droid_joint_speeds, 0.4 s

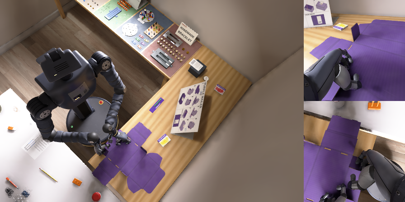R joints 4 19 -36 114 4 -92 144, 436 -101 52, 41 55 -73, 0 -80 -60, 20, tips 16 23 106, 17 73 107, 6 43 70, -10 41 62, -22 40 56. L joints 19 10 -64 88 -23 -81 126, 487 11 -1, 36 -30 -88, -63 -78 1, 23, tips 17 -20 106, 17 -74 106, 6 -43 73, -9 -41 65, -21 -39 58. Torso joints 762. Base. Camera 702 -130 1683, -18 32 -93, 71 70 10

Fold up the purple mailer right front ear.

[-0.08, -0.12, -0.02, -0.36, -0.01, 0.45, 0.01, 0.90, 0.002, 0.013, -0.002, 0.004, -0.011, -0.002, 0.000, 0.000, -0.006, 0.000, 0.000, 0.000, 0.000, 0.000, 0.000, 0.01, 0.00, 0.01, -0.02, 0.02, 0.03, 0.00, 0.71, -0.003, 0.028, 0.006, -0.006, -0.023, 0.009, 0.000, 0.000, 0.008, -0.002, 0.000, 0.006, 0.000, 0.000, 0.007, 0.001, 0.000, 0.000, -0.004]
